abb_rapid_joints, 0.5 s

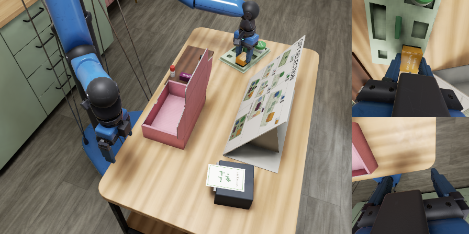R joints 42 2 114 0 -115 -42, 343 -450 166, 0 0 -100, 0 -100 0, 94. L joints 1 22 65 -1 -84 65, 578 231 47, 5 2 -100, 92 -39 4, 43. Torso joints 845. Base. Camera 694 -829 880, -25 58 -77, 93 37 -2
T_ROB_R: MoveAbsJ [41.8,1.7,113.5,0.0,-115.1,-41.8], vmax, fine, tool0;
T_ROB_R: g_MoveTo 94.0;
T_ROB_L: MoveAbsJ [1.4,22.0,64.6,-0.8,-83.5,65.4], vmax, fine, tool0;
T_ROB_L: g_MoveTo 43.1;
Set_torso [845.0];
Set_base [0.0,0.0,0.0];

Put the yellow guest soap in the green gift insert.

T_ROB_L: MoveAbsJ [1.0,20.2,66.1,-1.3,-81.3,65.9], vmax, fine, tool0;
T_ROB_L: g_MoveTo 33.4;
Set_base [-0.1,0.0,0.0];
